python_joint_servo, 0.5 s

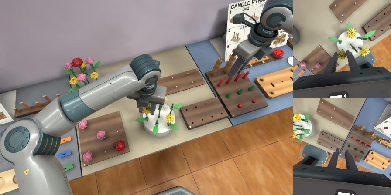R joints 123 51 -110 98 -70 93 26, 591 -344 247, 1 0 -100, 31 -95 0, 26. L joints 95 18 -83 97 96 -98 50, 580 19 158, 0 0 -100, -50 -87 0, 38. Torso joints 595. Base. Camera 298 90 793, 47 -12 -88, -29 -96 -2
right.servo_j([2.141, 0.895, -1.920, 1.718, -1.222, 1.618, 0.455])
right.gripper.move(0.026)
left.servo_j([1.663, 0.315, -1.457, 1.700, 1.673, -1.703, 0.871])
left.gripper.move(0.038)
torso.move(0.595)
base.move(0.000, 0.000, 0.000)

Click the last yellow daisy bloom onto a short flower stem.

left.servo_j([1.647, 0.328, -1.464, 1.731, 1.661, -1.692, 0.887])
left.gripper.move(0.030)
